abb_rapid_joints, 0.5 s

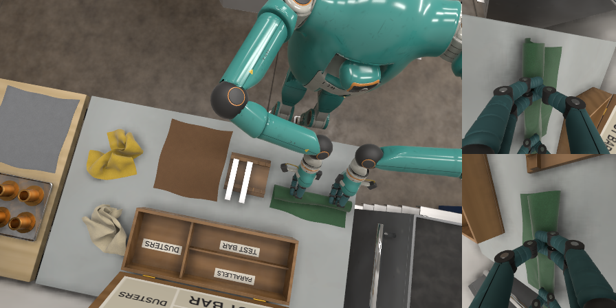R joints 100 46 -97 112 50 -69 -78, 517 -72 889, 56 0 -83, -83 0 -56, 0, tips 0 1 143, 12 2 144, -12 2 144. L joints 101 45 -99 112 -130 68 103, 517 68 889, 56 -1 -83, 83 -1 56, 0, tips 0 1 142, 12 -2 144, -12 1 145. Torso joints 469. Base. Camera 577 -295 1804, -16 -3 -99, -20 98 0
T_ROB_R: MoveAbsJ [99.7,45.5,-97.2,112.3,50.0,-69.0,-78.0], vmax, fine, tool0;
T_ROB_R: g_MoveTo 0.0;
T_ROB_R: Set_thumb [0.0,1.0,142.6];
T_ROB_R: Set_index [11.5,1.8,144.3];
T_ROB_R: Set_middle [-11.5,2.0,144.4];
T_ROB_L: MoveAbsJ [101.5,44.6,-99.3,112.3,-130.2,67.9,103.0], vmax, fine, tool0;
T_ROB_L: g_MoveTo 0.0;
T_ROB_L: Set_thumb [0.0,1.0,142.2];
T_ROB_L: Set_index [11.5,-1.9,144.3];
T_ROB_L: Set_middle [-11.5,0.8,145.1];
Set_torso [469.4];
Set_base [0.0,0.0,0.0];

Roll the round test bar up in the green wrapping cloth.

T_ROB_R: MoveAbsJ [99.4,45.1,-97.4,111.2,49.8,-68.4,-78.5], vmax, fine, tool0;
T_ROB_R: Set_thumb [0.0,20.2,130.3];
T_ROB_R: Set_index [11.5,-12.9,136.8];
T_ROB_R: Set_middle [-11.5,-12.7,136.9];
T_ROB_L: MoveAbsJ [100.9,43.8,-99.2,110.6,-129.8,67.5,102.7], vmax, fine, tool0;
T_ROB_L: Set_thumb [0.0,-17.4,130.6];
T_ROB_L: Set_index [11.5,13.0,136.3];
T_ROB_L: Set_middle [-11.5,17.6,135.2];
